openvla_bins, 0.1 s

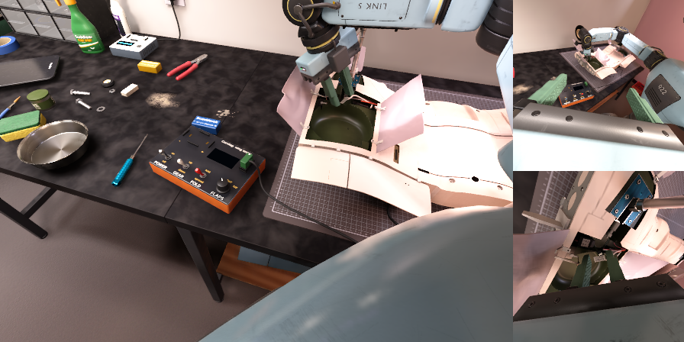R 186 -167 564, 48 61 62, 79 -62 0, 28. L -333 -130 170, 88 -9 47, 41 67 -62, 110. Camera 1321, 0 -64 -77

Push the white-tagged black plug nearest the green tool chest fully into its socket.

128 128 128 128 128 128 65 128 128 128 128 128 128 255
